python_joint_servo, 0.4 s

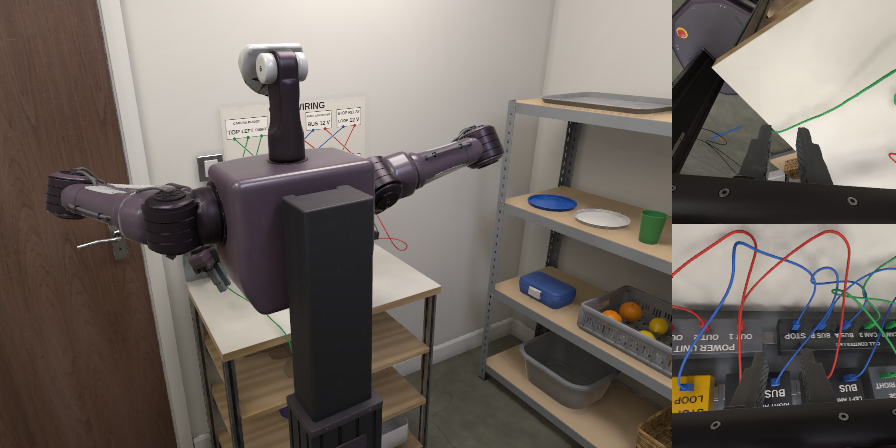R joints 33 104 -63 126 -9 -14 93, 485 -367 207, 75 14 -64, -18 98 0, 31. L joints 94 34 -109 99 -61 22 29, 421 55 146, -26 -33 -91, 79 -61 0, 24. Torso joints 784. Base. Camera -783 367 792, 81 -46 -36, -50 -87 -2
right.servo_j([0.572, 1.814, -1.095, 2.203, -0.151, -0.249, 1.626])
right.gripper.move(0.031)
left.servo_j([1.633, 0.591, -1.903, 1.728, -1.059, 0.390, 0.513])
left.gripper.move(0.024)
torso.move(0.784)
base.move(0.000, 0.000, 0.000)

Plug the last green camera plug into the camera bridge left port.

right.servo_j([0.572, 1.813, -1.095, 2.205, -0.151, -0.253, 1.627])
left.servo_j([1.628, 0.355, -1.938, 1.676, -1.087, 0.357, 0.385])
